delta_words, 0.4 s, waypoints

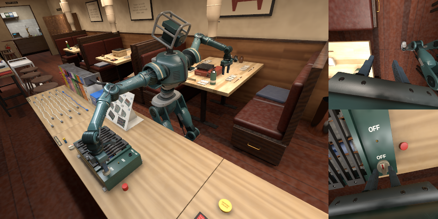R -378 682 551, 0 100 0, 72 0 -69, 28. L 531 592 1493, 0 100 1, -85 0 -52, 52. Base. Camera 814, -5 54 84, 100 9 0

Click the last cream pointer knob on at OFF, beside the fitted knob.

R left 25 up 26 away 17 tipaway 1 cw 23 tipright 1 open 3 L right 0
